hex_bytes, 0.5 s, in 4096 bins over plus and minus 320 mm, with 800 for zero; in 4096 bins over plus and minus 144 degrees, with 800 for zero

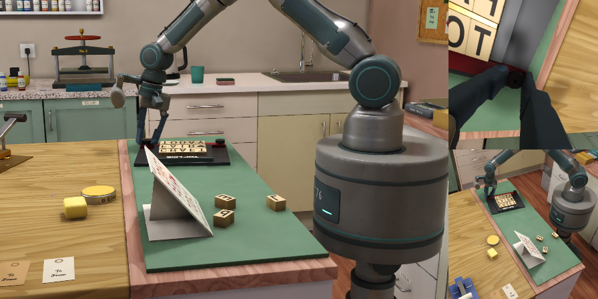R -244 384 1639, -20 98 -3, -97 -21 -16, 25. Base. Camera 429, 0 24 97, 100 0 0

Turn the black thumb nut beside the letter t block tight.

7BB7DC7FA7FE761AEEC6B800800800
